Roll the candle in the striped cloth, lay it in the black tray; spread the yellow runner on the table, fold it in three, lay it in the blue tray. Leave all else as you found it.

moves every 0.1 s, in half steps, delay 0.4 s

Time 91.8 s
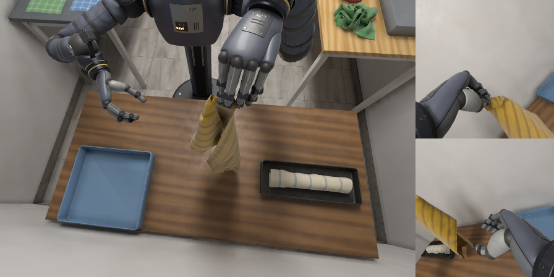C571 R447630319583550478474500403040t515519624i521574626m504575625r488575621l472577609e355649392 L508578296479587456538549579000t514462625i518449626m503447625r488453622l473451610e561615361

hold
hold
hold
hold
hold
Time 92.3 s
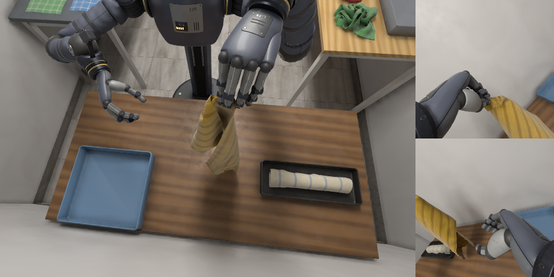C571 R447630319583550478474500403040t515519624i521574626m504575625r488575621l472577609e355649392 L508578296479587456538549579000t514462625i518449626m503447625r488453622l473451610e561615361

hold
hold
hold
hold
hold
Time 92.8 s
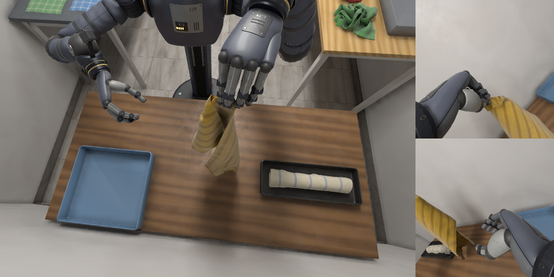C571 R447630319583550478474500403040t515519624i521574626m504575625r488575621l472577609e355649392 L508578296479587456538549579000t514462625i518449626m503447625r488453622l473451610e561615361

hold
hold
hold
hold
hold
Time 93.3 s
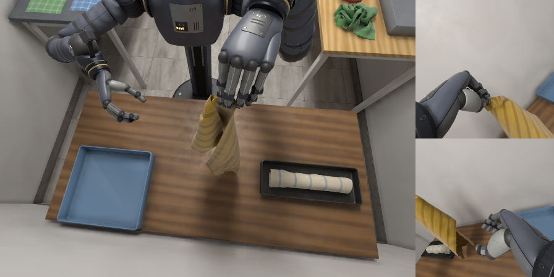C571 R447630319583550478474500403040t515519624i521574626m504575625r488575621l472577609e355649392 L508578296479587456538549579000t514462625i518449626m503447625r488453622l473451610e561615361

hold
hold
hold
hold
R501498502t500502500i500498500m500499500r500498500l500498500 L501500502499502498500
